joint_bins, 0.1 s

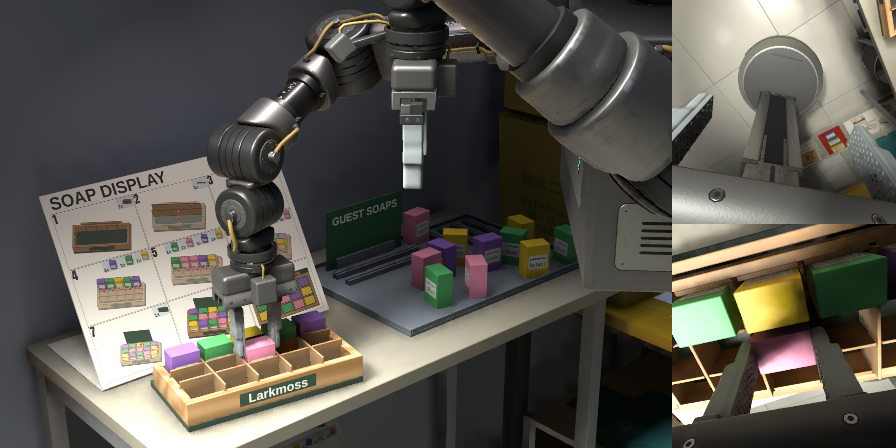R joints 84 18 -112 81 -65 -2 28, 551 -172 74, -1 2 -100, -82 -58 0, 43. L joints 129 9 -86 132 -69 35 -140, 313 51 428, 0 0 -100, 0 -100 0, 110. Torso joints 876. Base. Camera 259 1253 821, 11 -92 -36, -99 -11 -2

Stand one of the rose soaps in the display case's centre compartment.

128 128 128 128 128 128 128 132 128 128 128 128 128 128 128 255 128 128 128 128
